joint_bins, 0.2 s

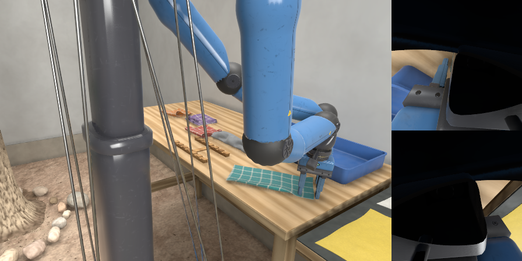R joints -13 1 90 3 -91 -23, 429 -123 14, -2 5 -100, 59 -81 -5, 40. L joints -33 33 43 -1 -80 -111, 512 -66 14, -4 4 -100, -58 81 6, 39. Torso joints 766. Base. Camera -299 -580 478, 52 79 -32, 84 -55 1

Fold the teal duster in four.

127 127 129 129 128 129 94 128 125 133 127 126 128 94 128 128 128 128
